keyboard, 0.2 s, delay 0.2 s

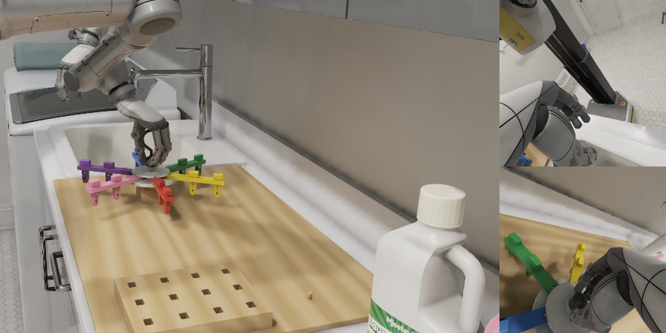R -216 424 1403, 0 100 0, 93 0 -37, 23, tips 15 30 134, 26 70 135, 7 68 135, -11 64 131. L -502 355 1771, 0 100 0, 37 0 93, 38, tips 14 -23 134, 26 -77 136, 7 -77 136, -11 -43 71. Base. Camera 541, 1 30 95, 100 -4 0

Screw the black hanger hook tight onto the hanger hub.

R> w1 q22 z22 thumb -2 -7 -1 index 0 7 0 middle 0 8 0 ring 0 8 0 L> x1
